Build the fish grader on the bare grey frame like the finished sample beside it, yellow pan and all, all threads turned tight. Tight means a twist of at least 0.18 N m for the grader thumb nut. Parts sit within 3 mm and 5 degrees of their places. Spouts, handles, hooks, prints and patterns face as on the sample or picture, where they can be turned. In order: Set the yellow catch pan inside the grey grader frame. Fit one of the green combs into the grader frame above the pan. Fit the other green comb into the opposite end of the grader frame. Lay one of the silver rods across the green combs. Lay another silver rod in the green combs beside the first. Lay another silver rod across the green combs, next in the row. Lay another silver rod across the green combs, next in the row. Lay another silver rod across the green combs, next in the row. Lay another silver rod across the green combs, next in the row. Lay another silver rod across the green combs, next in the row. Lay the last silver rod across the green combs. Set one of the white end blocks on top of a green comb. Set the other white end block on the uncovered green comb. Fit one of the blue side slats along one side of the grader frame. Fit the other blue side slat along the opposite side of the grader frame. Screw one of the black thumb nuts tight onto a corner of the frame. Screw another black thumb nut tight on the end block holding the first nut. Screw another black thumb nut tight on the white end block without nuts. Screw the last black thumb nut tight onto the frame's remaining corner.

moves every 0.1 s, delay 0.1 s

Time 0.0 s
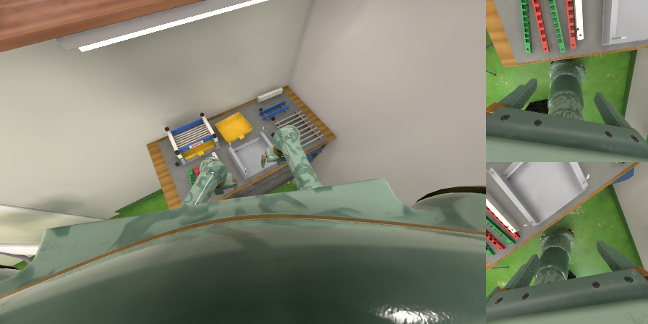C565 R536672330499600501599500516110e556611259 L474677301500600500599500516110e446611234 E491565

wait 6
L494501502
L486503506
L475506510
L466509513
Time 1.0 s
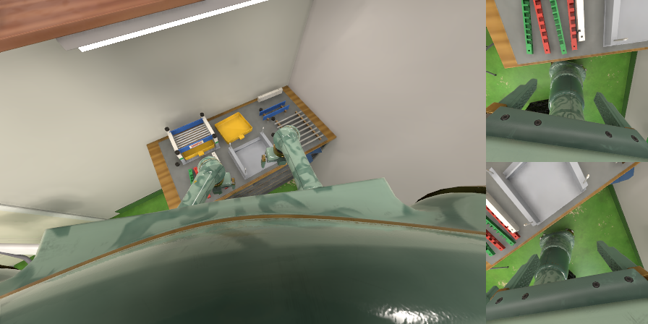C565 R536672330499600501599500516110e555611260 L470678302500600500599500516110e442611236 E491565

L461511516
L458511517
L457511517
L457510518
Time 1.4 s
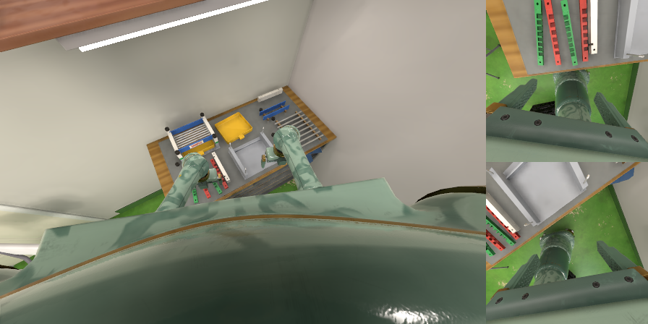C565 R536672330499600501599500516110e556611259 L453682309500600500599500517110e433610241 E491565

L457510518
L458511517
L461510516
L466508514
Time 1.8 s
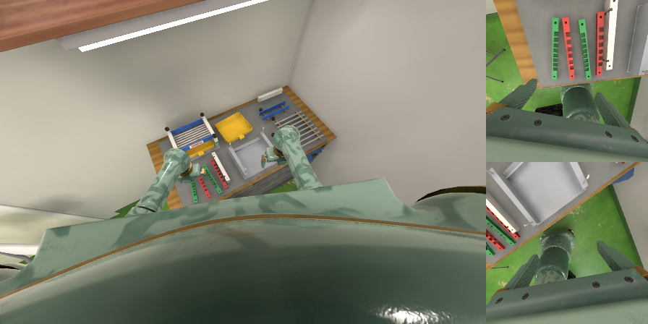C565 R536672330500600501599500516110e556611259 L434687317501600500599499517110e425607250 E491565

L475505510
L484503506
L493501503
L498500501
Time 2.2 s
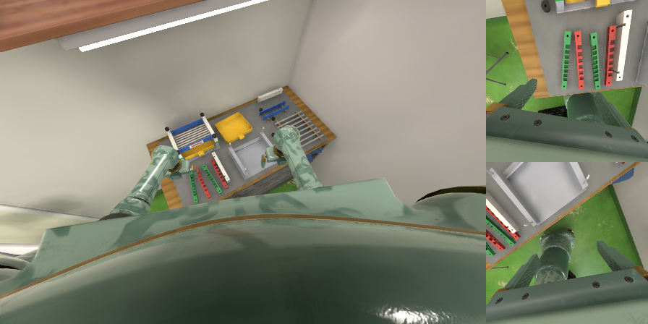C565 R536672330500600501599500516110e556611259 L425689321501600500599499517110e422605254 E491565

hold
hold
R500499499
Re499504499 Le496504497
R500499500e497508499 L500499499e495509495
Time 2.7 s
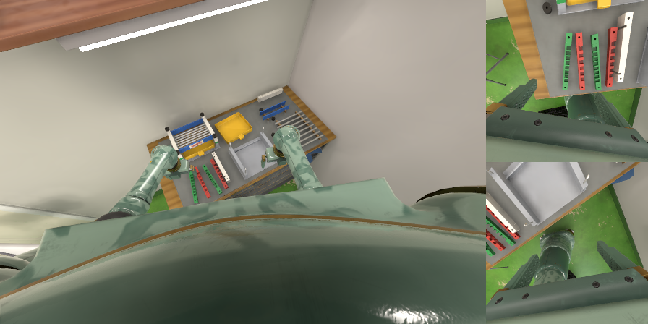C565 R536671330499600501599500516110e556611259 L425689321500600501599499517110e421606254 E491565

R500499500e495512498 L500499499e497514493
Re494515498 Le498516494
Re494517498 Le497518494
Re493516499 Le497518494
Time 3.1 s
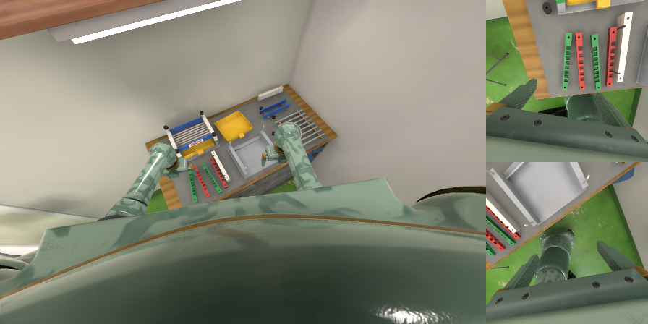C565 R536666330499600501599500516110e553612258 L425684321500600501599500517110e420607251 E491565

R500500500e493514499 L500500500e498516496
Re495511500 Le499512497
hold
R500500500
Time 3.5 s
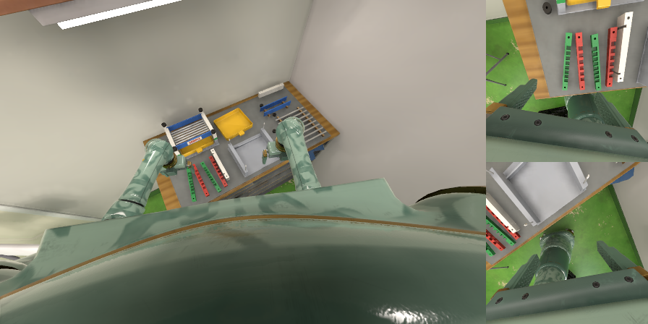C565 R536660330499600501599500516110e551610258 L425678321500600501599499517110e420606249 E491565

hold
hold
hold
Re506501502
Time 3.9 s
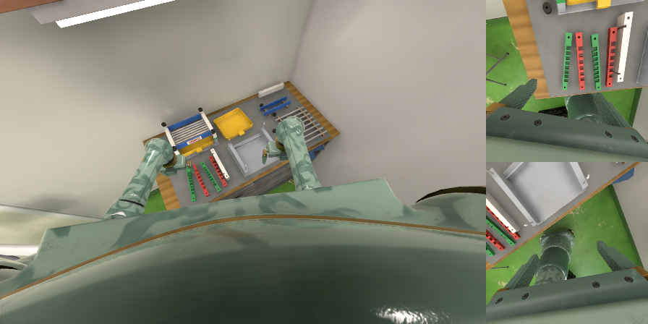C565 R536660330500600501599500516110e551610258 L425678321500600501599499517110e419606250 E491565

Re522501506
Re535500510
R501500500e540497514
Re541493517
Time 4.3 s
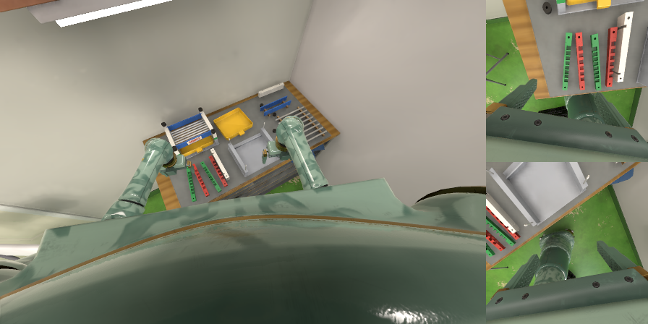C565 R536660330500600501599500516110e564610262 L425678321500600500599499517110e419606250 E491565

R500499501e540490520
Re538487522
Re536484523
R500500500500500501500e533481524
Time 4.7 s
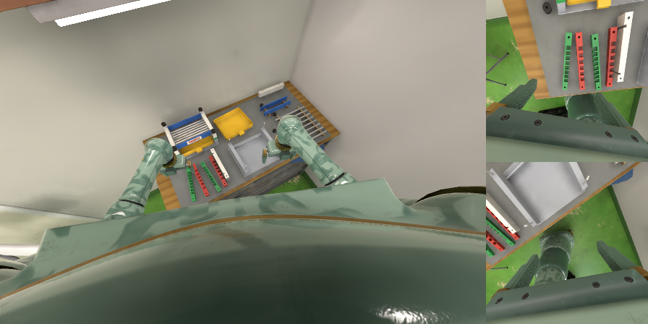C565 R536660330500600501599500516110e580605271 L425678321500600500599499517110e420606249 E491565

Re530479525
Re526477526
Re522476526
Re518475526
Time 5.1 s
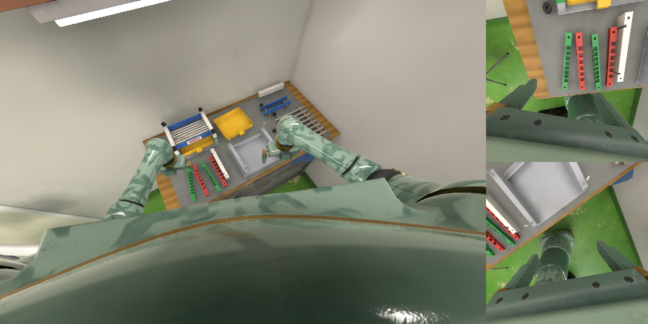C565 R536660330500600501599500516110e591595282 L425678321500600500599500517110e419606249 E491565

Re515474526
R500499500e511474525
Re508475524
Re505475524
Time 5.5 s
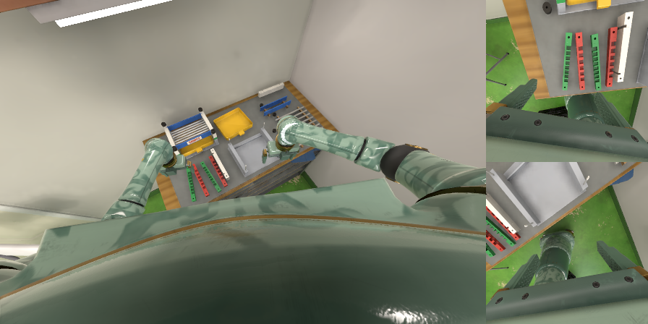C565 R536660330500600501599500516110e596584293 L425678321500600501599500517110e419606250 E491565

Re503474523
R500495500e502477519 L500496499
R500488501500499500500e503484511 L500489498
R499478501500498500500 L500478497
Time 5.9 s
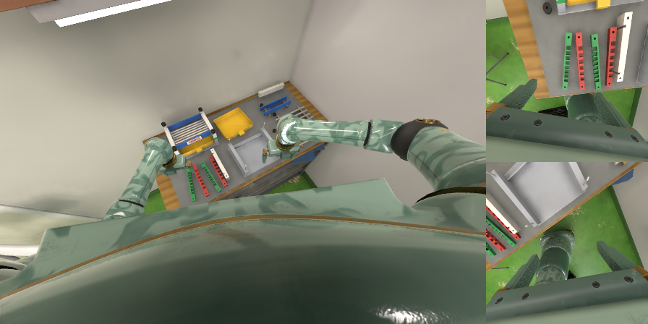C565 R536657330500600501599500516110e597575301 L425675320500600500599500517110e419606248 E491565

R498465503500497500500 L501465496
R497456504499497500500 L501455495
R497451505499496500500 L501450494
R497449506500496500500 L500449494500500501500
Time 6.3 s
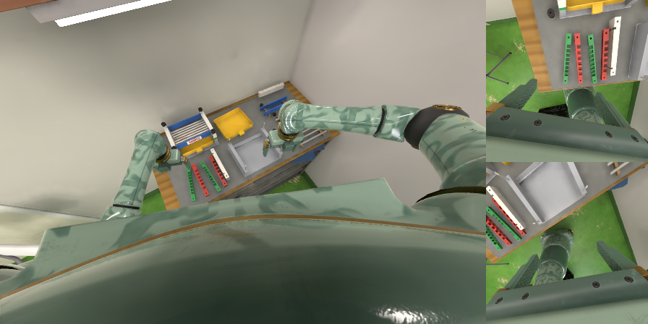C565 R535640331500600501598500521110e600567304 L425657318501600501599499517110e420607245 E491565

R497448506500496500500 L501448494
R497448505499496500500 L502449493499500500500e511501508
R497450504499496500500 L501450495e487494511
R497451505500496499500 L500451498500501500500e443477516
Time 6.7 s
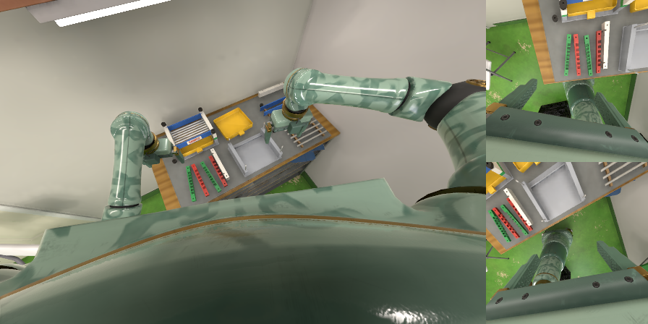C565 R534618333499600500596501527110e601556308 L426635316500600501599500517110e420607247 E491565

R496450506500496499500 L500450497e414456522
R496449505499496500500 L500450492e415441526
R496448505499495500500 L500450490e433436526
R498448505500496500500 L501449491e449435523
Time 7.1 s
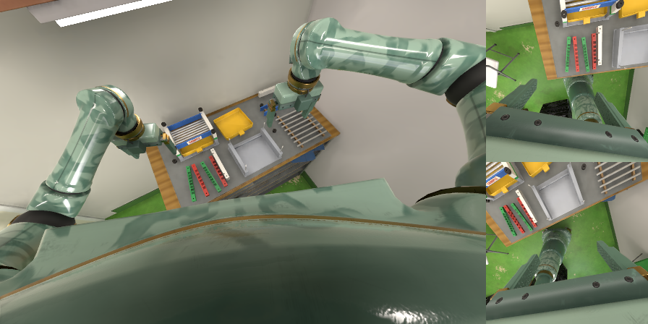C565 R533595336500600500594500533110e602543312 L426613314499600502599501516110e388585257 E491565

R499448505500496500500 L502448491498500499500e462435521
R498449505499496500500 L501447492e471436518
R497453505499496499500 L500447493e480441515
R497460504500497499500 L500447494499499499500e486444512
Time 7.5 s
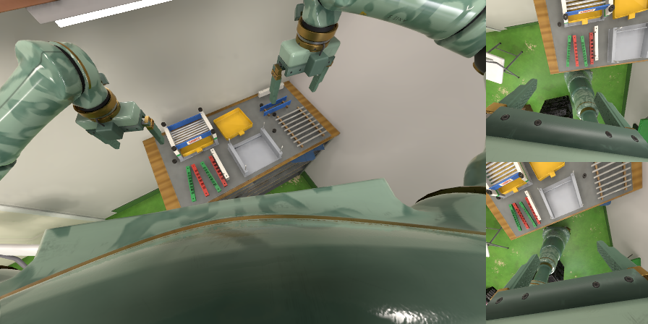C565 R531574338500600500592500539110e599530314 L426591311499600501599501516110e374558265 E491565

R498471502500498500500 L500447494e491446509
R500482501 L501448494e492448504
R501492500 L502452494499500500500e495450502
L501458495e499455499
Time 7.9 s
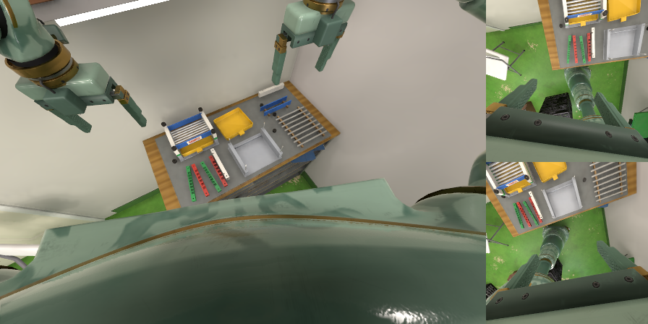C565 R531564339500600500591500541110e598524314 L427568308500600501599500516110e371535267 E491565

L500469497499499500500e499469498
L500482498e501480499
L500492499e500490499
R500500500 Le500499500
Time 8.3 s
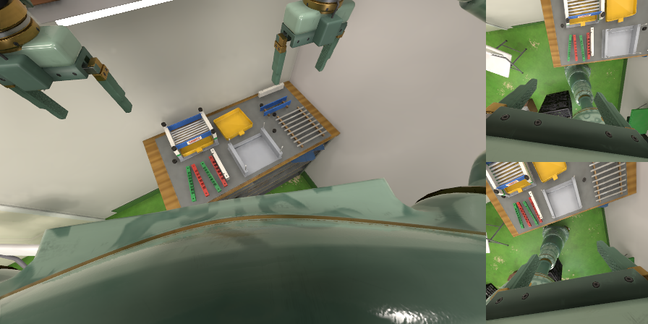C565 R531565339500600500591500541110e598524314 L427560307500600500599500517110e371526267 E491565

hold
hold
L500500499
R500502499 L500502499
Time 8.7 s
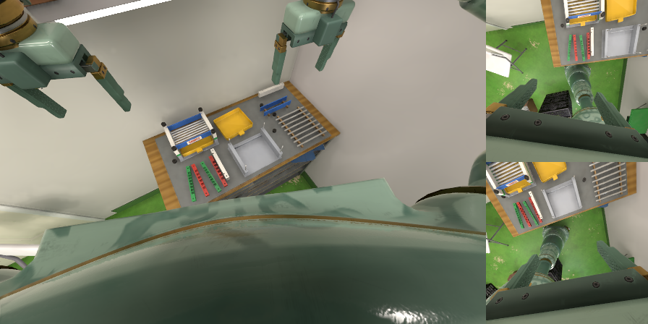C565 R531565339500600500591500541110e598524314 L427560307500600500599500517110e371526267 E491565

R500505499e501500499 L500505499e500500498
R500509500e501500498 L500509500e499500497
R500511500e501504498 L500511500e499504497
R500514500e501509499 L500514499e500508498
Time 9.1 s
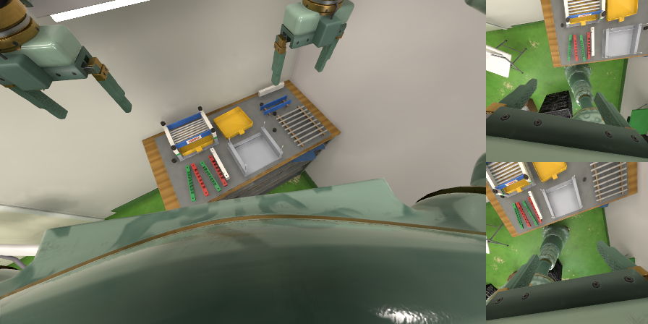C565 R531565339500600500591500541110e598522314 L427560307500600500599500517110e371524266 E491565

R500517499e501512499 L500517499e499511498
R500520499e501514499 L500520500e499513498
R500521500e501516499 L500521500e500515498
R501521500e500517499 L500521499e500517499
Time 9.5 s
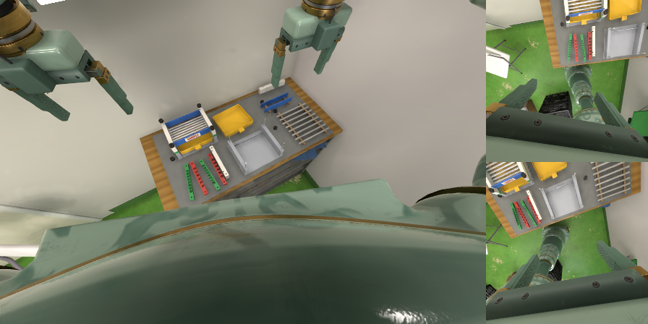C565 R531567339500600500591500541110e598520313 L427561307500600500599500517110e371522265 E491565

R500520500e500517499 L500520499e500517499
R500522499e500519500 L501522499e500518499
R500521499e500519500 L500521499e500519500
R500518500e500516500 L500518500e500517500
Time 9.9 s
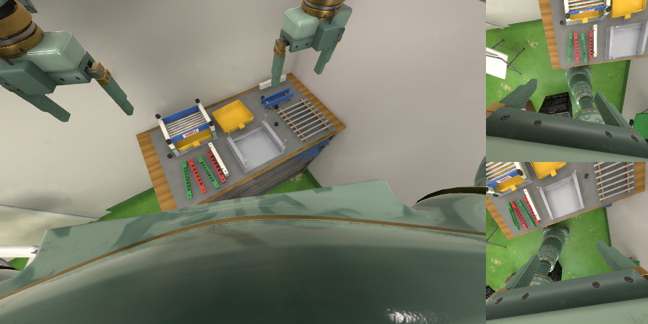C565 R531567338500600500591500541110e598519313 L427562306500600500599500517110e370521264 E491565

R500516500e500515500 L500516500e500515500
R500516499e500515500 L500516500e500515500
R500517499e500515500 L500517499e500515500
R500516499e500515500 L500517499e500514500
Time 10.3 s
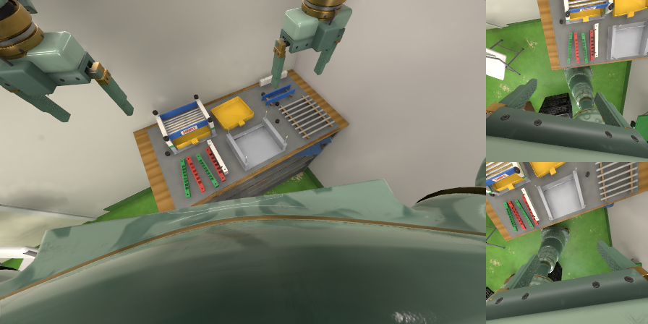C565 R531567338500600500591500540110e598518313 L427562306500600500599500517110e370521264 E491565

R500515500e500514500 L500515500e500514500
R500516500e500515500 L500516500e500515500
R500518500e500516500 L500518499e500516500
R500519499e500517500 L500519499e500517500
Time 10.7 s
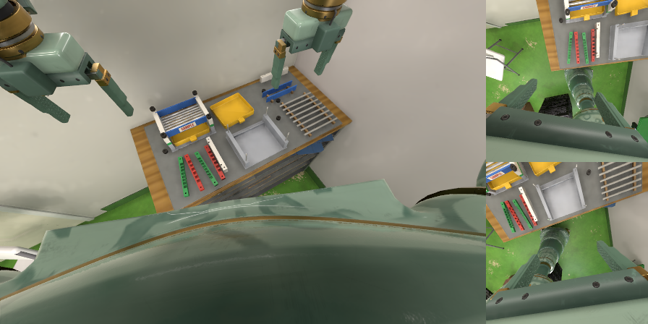C565 R531567338500600500591500541110e599518312 L427562306500600500599500517110e370520263 E491565

R500519499e501518500 L500519500e500518501
R501519500e501518500 L500518500e500518501
R501519500e500518501 L500518500e500518500
R500519500e500519501 L500519499e500518500
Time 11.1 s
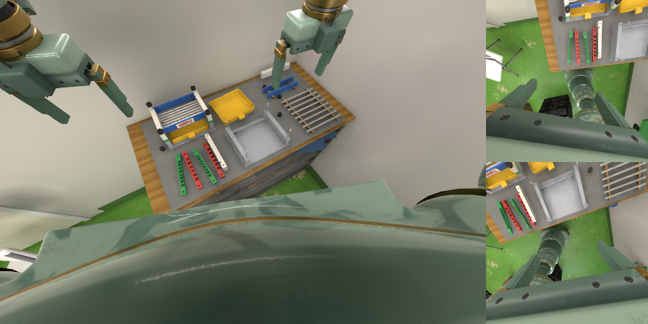C565 R531567337500600500591500541110e599517312 L427562305500600500599500517110e370519262 E491565

R500520500e500519501 L500521499e500519501
R500519499e500518501 L500520500e500518501
R500520499e500519501 L500520500e500519501
R500522500e500520502 L500522499e499521501
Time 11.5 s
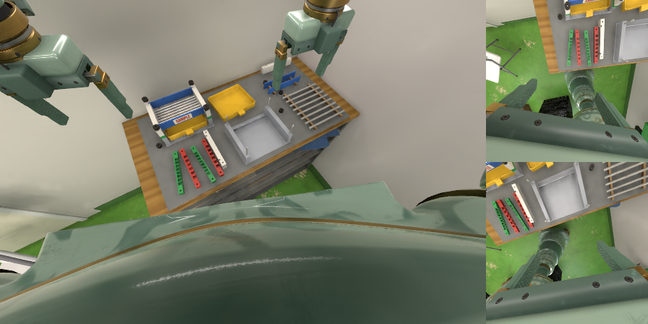C565 R531567336500600500591500540110e599516311 L428561304500600500599500517110e370518262 E491565

R500518500e500517501 L500518499e499518501
R500518499e500517501 L500518500e500517501
R500521499e501520502 L500521500499500500500e500520502
R500521500e500520502 L500521500e499520502
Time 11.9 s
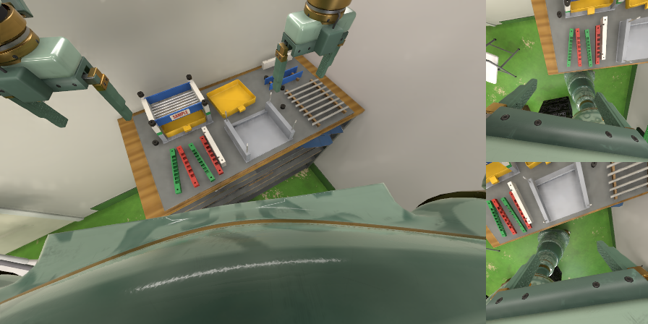C565 R532567335500600500591500540110e600515310 L428562303500600500599500517110e370518261 E491565

R500520501e501519502 L500520500e499519501
R500519500e501519502 L500519499e499519501
R500520499e501520502 L500520499e499520501
R500522499e501521503 L500522500e499521502
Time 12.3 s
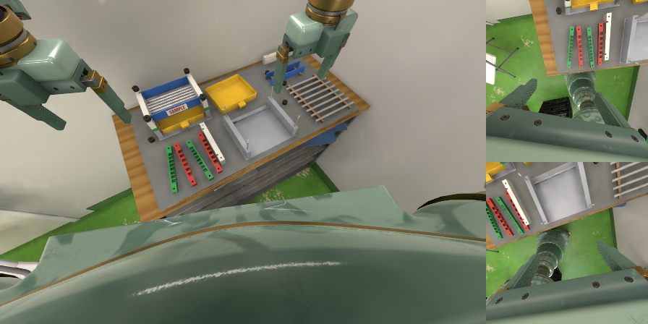C565 R532566333500600500591500540110e600514309 L428561301500600500599500517110e370517259 E491565

R500522500e501520503 L501522500e499521502
R500521500e501520503 L501521500e498520502
R501517499e501517502 L500517499e499517501
R500518499e501517502 L500518499e498518501
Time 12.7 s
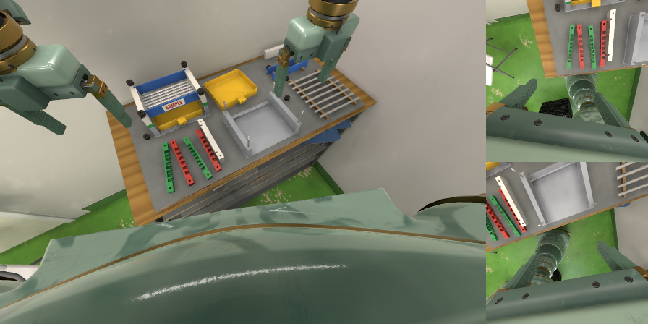C565 R532567331500600500591500540110e601514308 L428561299500600500599500517110e370516258 E491565

R500522499e501520503 L500521499e498521502
R500522500e501520504 L500522500e498521502
R500519500e501518503 L500519500e498519502
R500518499e501518503 L500519499e498519502
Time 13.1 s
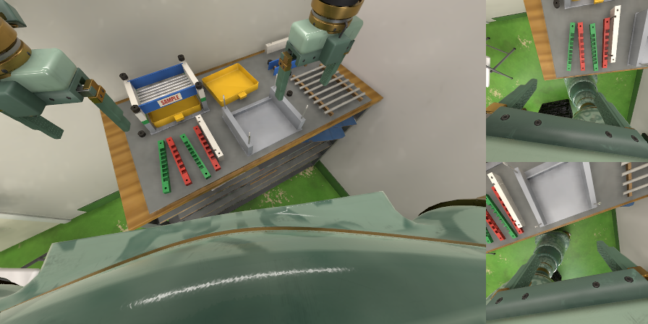C565 R533567328500600500591500540110e602513307 L429561296500600500599500517110e369516256 E491565

R500518499e501518503 L500519499e498519502
R500517500e501517503 L500517500e498518502
R500514500e501515503 L500514500e499516502
R500510499e501511502 L500510499e499512501
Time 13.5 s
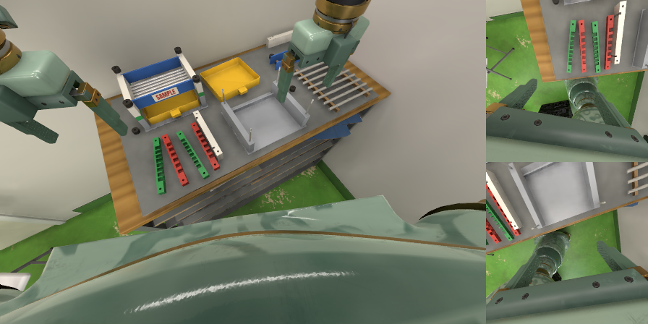C565 R533565325500600500591500540110e603511305 L429559293500600500599500517110e369514254 E491565

R501507499e500506501 L500507499
R501504499
L501501499
hold
